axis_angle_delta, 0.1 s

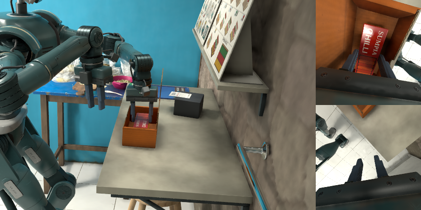R 323 -313 184, 11 -2 -99, 82 -56 10, 30. L 475 -120 64, 5 -1 -100, -99 10 -5, 51. Base. Camera 413 -1416 603, 8 93 -35, 100 -6 7

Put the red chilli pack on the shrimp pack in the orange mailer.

left position: 0.0 0.0 -2.1; rotation: -0.37 -0.84 -0.39 0.1; gripper: 4.9
base: 0.0 0.0 0.0
